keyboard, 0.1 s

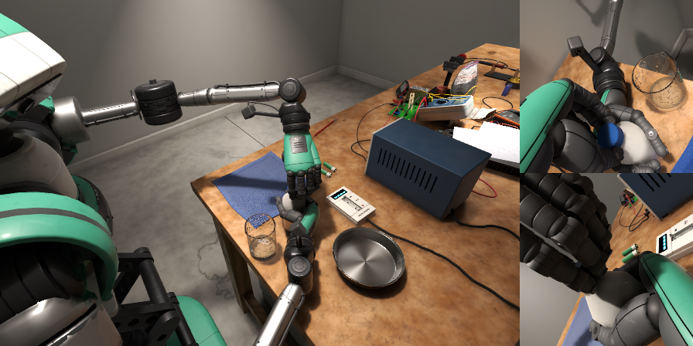R 26 520 516, -51 6 86, 86 0 51, 11, tips 16 24 122, 22 55 124, 7 45 122, -12 53 120, -28 67 109. L 41 462 478, 1 100 0, -5 0 100, 22, tips 15 -24 124, 21 -63 125, 4 -60 125, -12 -55 122, -27 -58 109. Camera 594, -6 64 76, 100 9 0

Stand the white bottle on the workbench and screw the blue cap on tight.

R> x11 L> x15 thumb 0 6 2 index 0 -4 2 middle 0 -2 1
